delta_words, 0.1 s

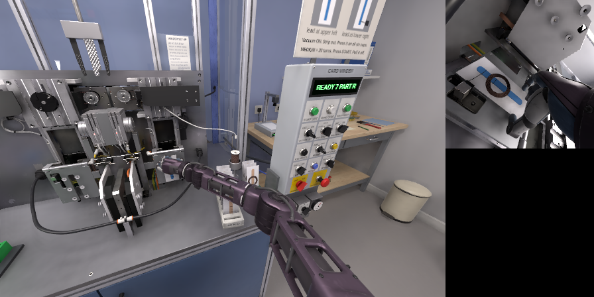R -226 336 580, -35 0 94, -94 0 -35, 36, tips 13 6 94, 12 73 95, 5 37 62, -8 34 55, -18 33 50. Base. Head -20 26. Camera 498, 0 44 90, 100 0 0

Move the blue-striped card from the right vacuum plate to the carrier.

R left 1 away 2 tipaway 0 close 1t500501500i500498500m500500500r500500500l500500500 B500500500
